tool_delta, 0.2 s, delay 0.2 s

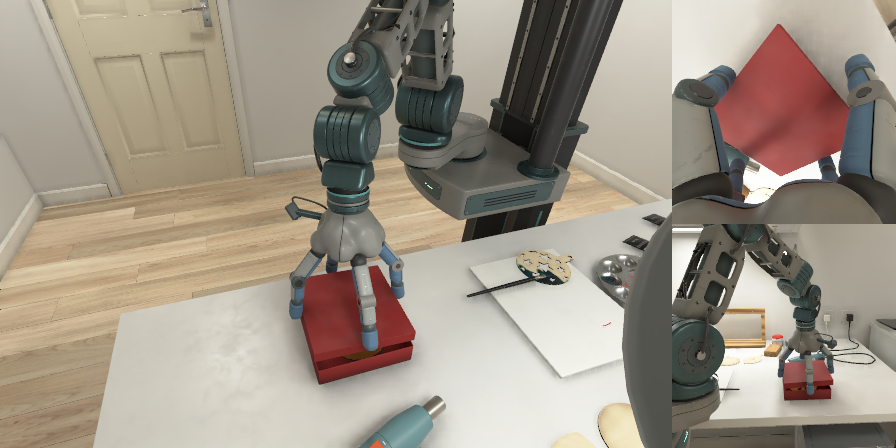R 15 455 416, 1 98 -19, 96 5 28, 150, tips 0 -84 158, 99 0 155, 0 85 158, -97 0 155. Camera 1287, -1 59 80, 100 1 0

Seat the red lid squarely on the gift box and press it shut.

R500505500500500499485t500506502i500500500m500491502r500500500
